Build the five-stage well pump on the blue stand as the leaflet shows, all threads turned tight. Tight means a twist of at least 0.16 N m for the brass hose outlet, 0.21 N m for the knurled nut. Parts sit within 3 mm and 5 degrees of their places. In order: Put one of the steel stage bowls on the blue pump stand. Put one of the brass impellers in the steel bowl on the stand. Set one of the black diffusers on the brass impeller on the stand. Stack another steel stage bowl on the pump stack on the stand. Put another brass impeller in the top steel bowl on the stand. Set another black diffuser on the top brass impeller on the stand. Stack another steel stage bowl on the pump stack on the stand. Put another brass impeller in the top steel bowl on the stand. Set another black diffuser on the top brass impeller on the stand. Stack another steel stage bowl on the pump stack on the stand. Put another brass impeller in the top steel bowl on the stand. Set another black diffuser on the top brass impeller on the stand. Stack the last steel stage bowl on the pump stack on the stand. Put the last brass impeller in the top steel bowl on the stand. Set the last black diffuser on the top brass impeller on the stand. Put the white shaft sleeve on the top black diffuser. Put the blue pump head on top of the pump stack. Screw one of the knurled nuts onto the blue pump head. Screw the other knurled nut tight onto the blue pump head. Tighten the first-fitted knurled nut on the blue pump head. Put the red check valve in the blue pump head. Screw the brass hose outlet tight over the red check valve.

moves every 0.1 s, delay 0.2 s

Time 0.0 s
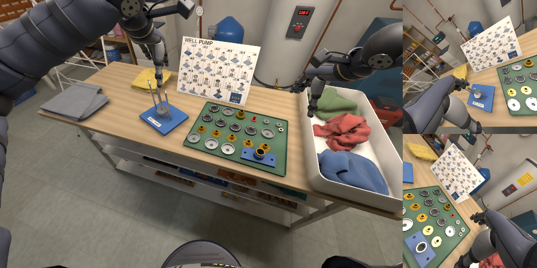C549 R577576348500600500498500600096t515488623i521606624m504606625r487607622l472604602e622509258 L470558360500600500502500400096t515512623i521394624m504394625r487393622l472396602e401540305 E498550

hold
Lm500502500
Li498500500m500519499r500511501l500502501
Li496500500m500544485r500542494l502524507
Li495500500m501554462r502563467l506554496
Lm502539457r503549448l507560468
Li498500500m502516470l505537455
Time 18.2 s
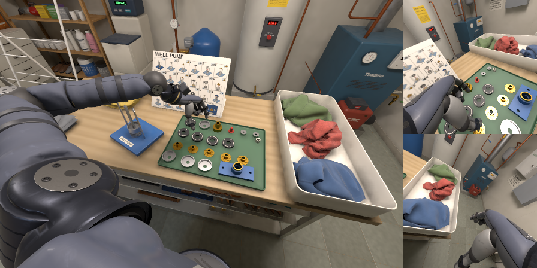C547 R632576275500600500559500580096t515488623i521606624m504606625r487607622l472604602e613510176 L500605363528593475434500425046t515495624i515412625m506456574r490459566l478461560e397557324 E536547

L547527490500519500500
L546527490501518499500
L545526490501517499500
L539523491500516500500
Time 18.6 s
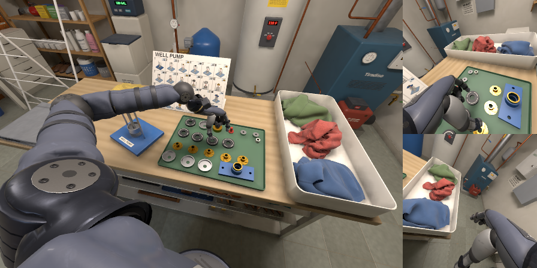C547 R632577275500600500559500580096t515488623i521606624m504606625r487607622l472604602e613510176 L517615359521593468417499444046t515495624i515412625m506456574r490459566l478461560e414569336 E536547

L534519493500514500500
L526514495500510500500e530510506
L518510496501507500500e521505504
L509505498501504500500
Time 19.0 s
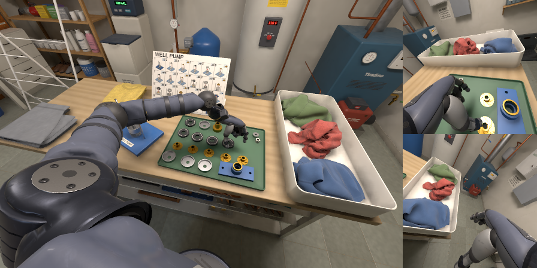C547 R632577275500600500559500580096t515488623i521606624m504606625r487607622l472604602e613510176 L537627355512593464405499469046t515495624i515412625m506456574r490459566l478461560e432579341 E536547

hold
hold
hold
hold
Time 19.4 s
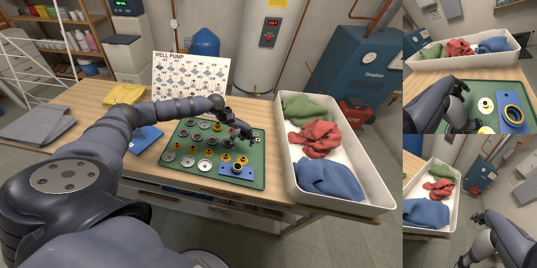C547 R632577275500600500559500580096t515488623i521606624m504606625r487607622l472604602e613510176 L542630354509593464403499475046t515495624i515412625m506456574r490459566l478461560e438581342 E536547

L502505493t500496500i501503500
L503511487t500488500i501511500
L504514484500500499500t500488500i500511500
L504513485t500489500i500512500
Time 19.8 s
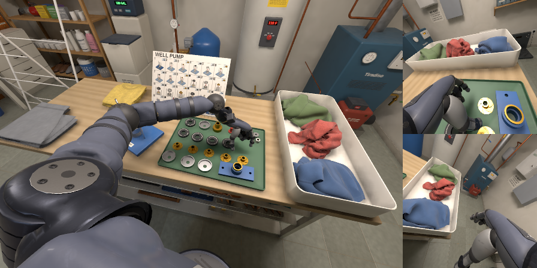C547 R632577275500600500559500580096t515488623i521606624m504606625r487607622l472604602e613510176 L542630353509593464403500475044t515494624i515413625m506456574r490459566l478461560e438581342 E536547

L503512488t500491500i500505500
L502510492t500497500i500505500
L501510496t500498500i500504500
L500510498
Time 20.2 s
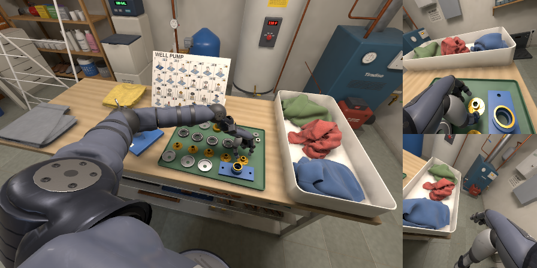C547 R632577275500600500559500580096t515488623i521606624m504606625r487607622l472604602e613510176 L544636347510593464403500475023t515480624i515427626m506456574r490459566l478461560e438584341 E536547

Lt500494499i500507499m500500499r500500499l501500499
Lt500499500i500502500m500500501r500501500l501500500
L500500500t500499500i500499500m500500501r500500501
hold
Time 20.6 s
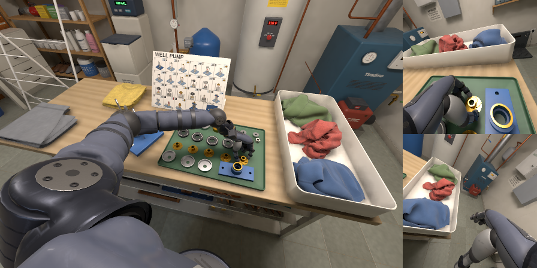C547 R632577275500600500559500580096t515488623i521606624m504606625r487607622l472604602e613510176 L544640345510593464403500475018t515477624i515431625m506456574r490459566l479461559e438586340 E536547

Lt500497500i500504500
Lt500496500
Lt500496500i500505500
Lt500499500i500502500
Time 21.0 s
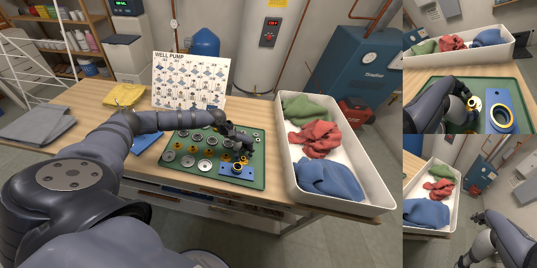C547 R632577275500600500559500580096t515488623i521606624m504606625r487607622l472604602e613510176 L544640345510593464403500475017t515476624i516432626m506456575r490460566l479461560e438586340 E536547

Lt500494499i500506498m500500498r500500498l500500499
Lt501490498i501511497m500500497r500500497l500500497
L500498500t501488497i502512496m500500497
L500487500m500500497r500500497l501500497
L498475501m500500497r500500497
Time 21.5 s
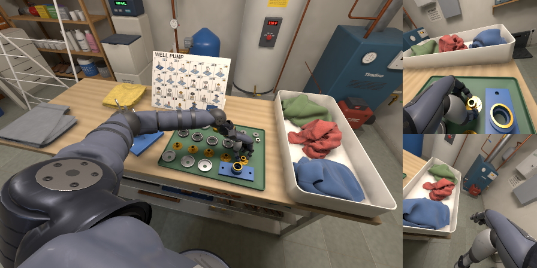C547 R632577275500600500559500580096t515488623i521606624m504606625r487607622l472604602e613510176 L544640345510593464403501475015t515475625i515434626m506456573r490460565l479461558e438586340 E536547

L492465503500498500500m500500497l500500498
L484461504500494501500i501512497m500500497r500500497l500500498
L472462507500489501500e468475499
L461467510499485500500m500500497r499500497l500499498e457473493
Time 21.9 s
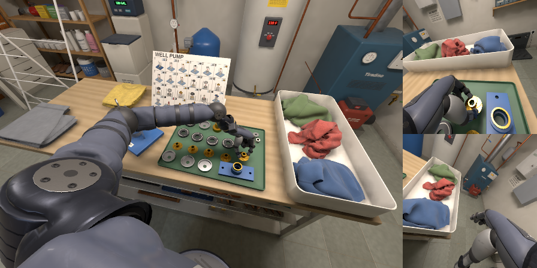C547 R632577275500600500559500580096t515488623i521606624m504606625r487607622l472604602e613510176 L542631346510593464403500474015t515475625i516434625m506456569r491460561l479460555e436582341 E536547

L454471512499482500500
L452473513500481500500m500500497r500499498l500499498
L452475512500481500500
L453475512499481500500
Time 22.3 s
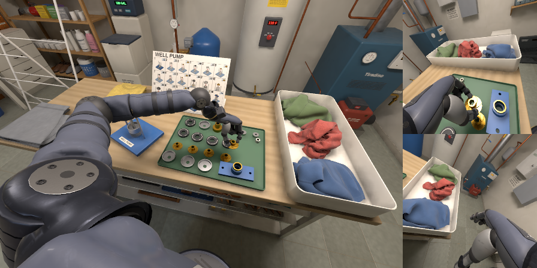C547 R632577275500600500559500580096t515488623i521606624m504606625r487607622l472604602e613510176 L528616350517593467411500454015t515475625i516434626m506456566r490460558l479460553e419571338 E536547

L453475512499481500500m500499498r499499499l500499499
L452475513500481500500
L452476513500481501500
L452478512500481500500r500498499
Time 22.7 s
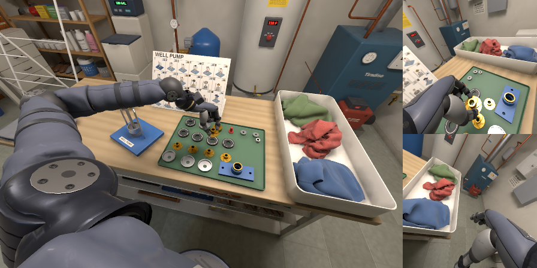C547 R632577275500600500559500580096t515488623i521606624m504606625r487607622l472604602e613510176 L507605356526593473428500431015t515475625i516434626m506456563r490459557l478459551e400559328 E536547

L453480512500481500500
L453482512499481500500
L453484512499481500500e482480465
L453486513500481500500e485484466
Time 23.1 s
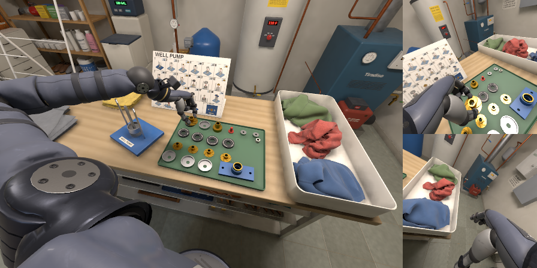C547 R632577275500600500559500580096t515488623i521606624m504606625r487607622l472604602e613510176 L487596362533593482451500413015t515475625i516434626m506455562r490457556l478458551e387546313 E536547

L453489513500481501500
L452492512500481501500
L452494512500481500500
L453495512500481500500
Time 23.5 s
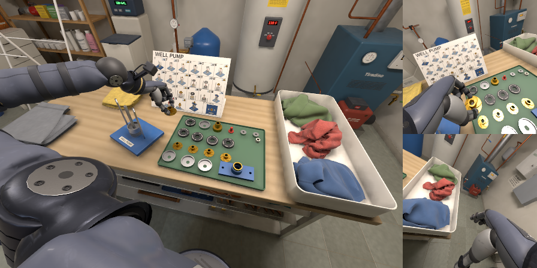C547 R632576275500600500559500580096t515488623i521606624m504606625r487607622l472604602e613510176 L467589368537593491477500403015t515475625i516434626m506455562r490457556l478458551e380538298 E536547

L454497512500481501500
L454499512500481501500
L454499512500481500500e498495485
L455499512500482500500e498498488
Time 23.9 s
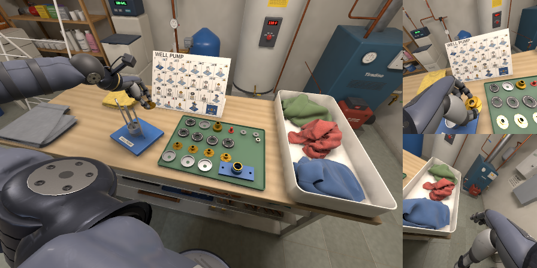C547 R632576275500600500559500580096t515488623i521606624m504606625r487607622l472604602e613510176 L449587373538592501502500400015t515475625i516434626m506455562r490457556l478458551e378532287 E536547

L460499510500484500500
L467500508500486501500
L477503506500490501500
L486506504500494500500
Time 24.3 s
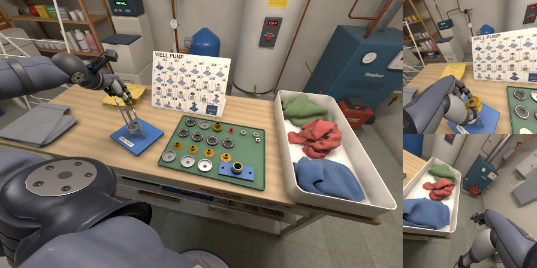C547 R632577275500600500559500580096t515488623i521606624m504606625r487607622l472604602e613510176 L428587379536592512532500405015t515475625i516434626m506455562r490457556l478458551e377531281 E536547

L493505502500497500500
hold
hold
hold
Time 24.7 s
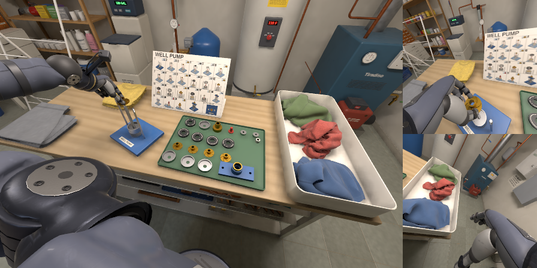C547 R632577275500600500559500580096t515488623i521606624m504606625r487607622l472604602e613510176 L420589381535592516542500409015t515475625i516434626m506455562r490457556l478458551e377530281 E536547

hold
L500500500
L499503500
L498509501500501501500
L498513501500502501500
L499513500
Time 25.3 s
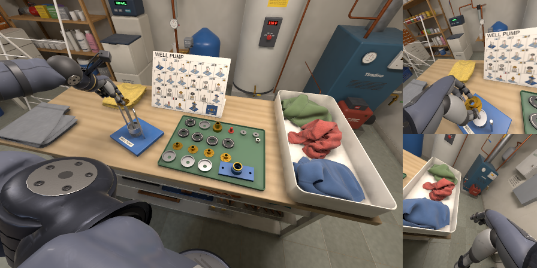C547 R632577275500600500559500580096t515488623i521606624m504606625r487607622l472604602e613510176 L420590381534593516542500409015t515475625i516434626m506455562r490457556l478458551e377530281 E536547

L500512500
L501512499
L501516499
L500523499
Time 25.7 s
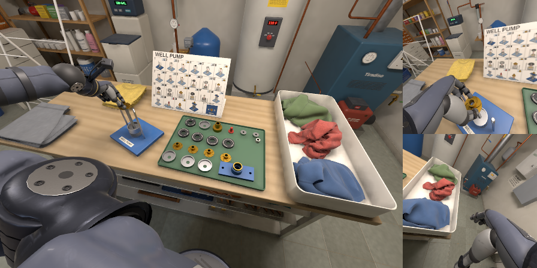C547 R632577275500600500559500580096t515488623i521606624m504606625r487607622l472604602e613510176 L420595382534593515540500408015t515475625i516434626m506455562r490457556l478458551e377531282 E536547

L500529500
L500535500
L500537500
L500535500
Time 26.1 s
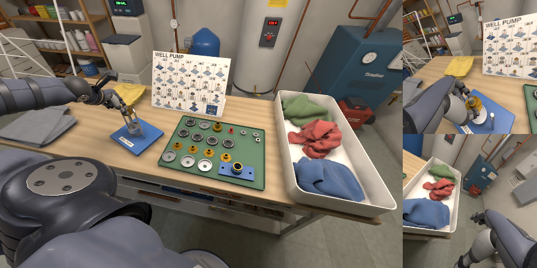C547 R632577275500600500559500580096t515488623i521606624m504606625r487607622l472604602e613510176 L420605382534593515540500408015t515474624i516433626m506455562r490457556l478458551e377533285 E536547

L499529499
L500522499
L500515500
L500510500
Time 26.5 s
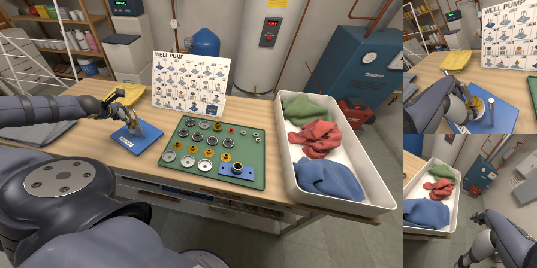C547 R632577275500600500559500580096t515488623i521606624m504606625r487607622l472604602e613510176 L420618382534593515540500408015t515474624i516433626m506455562r490457556l478458551e377538290 E536547

L500505499
hold
hold
Lt500489497
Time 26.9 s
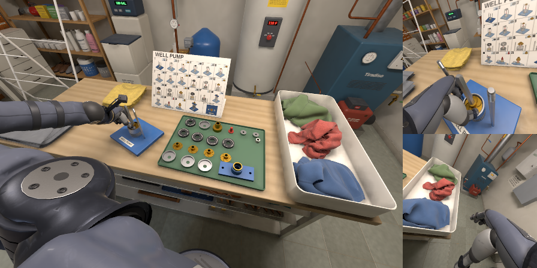C547 R632577275500600500559500580096t515488623i521606624m504606625r487607622l472604602e613510176 L420624382534593515540500408015t515474624i516434626m506455562r490457556l478458551e377540292 E536547

L500501500t500496499i500504499m500500503r500501502l500501501
L500499500t499510500i499490500m500501506r500501503l501502505
L500497500t499519500i499480500m500502509r500502508l500501506
L500487500t500521500i500477500m500500504r500501505l501501507
L500478499t500522499i500476499m500500502e498493490
L500467500t500510500i500491499m500500504r500500502
